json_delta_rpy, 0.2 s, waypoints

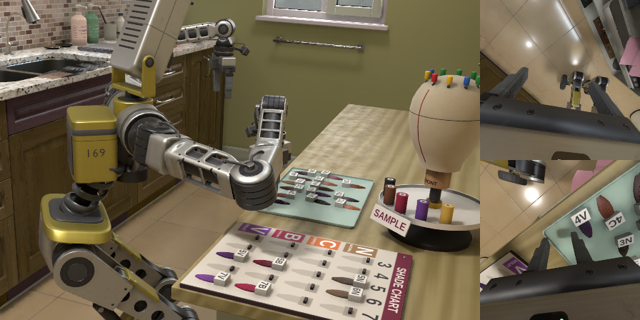R 330 -250 50, -1 0 -100, 89 45 -1, 39. L 405 343 179, 0 0 -100, 0 -100 0, 110. Base. Camera -238 -1503 568, 35 89 -31, 94 -35 5

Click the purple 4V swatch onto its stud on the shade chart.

{"right": {"position": {"x": 22.9, "y": 31.5, "z": -9.0}, "rotation": {"roll": 0.4, "pitch": -0.6, "yaw": 15.5}}, "left": {"position": {"x": -0.1, "y": -0.1, "z": 0.4}}}
